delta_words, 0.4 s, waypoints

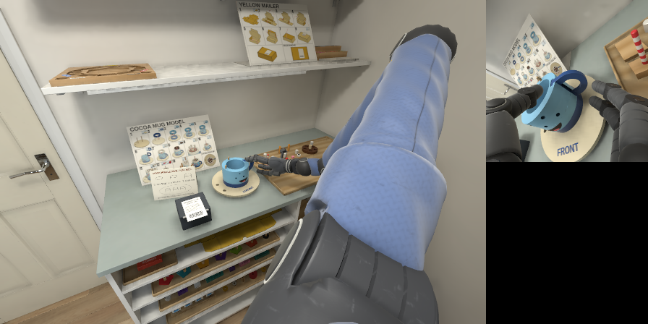R 59 560 872, -75 32 58, 58 73 35, 84, tips 0 -54 177, 15 53 179, -15 52 178. Base. Head -60 32. Camera 663, 0 53 85, 100 0 0

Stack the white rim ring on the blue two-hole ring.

R right 7 up 3 near 3 tipaway 0 close 1t500501500i500499500m500500500 B500500500
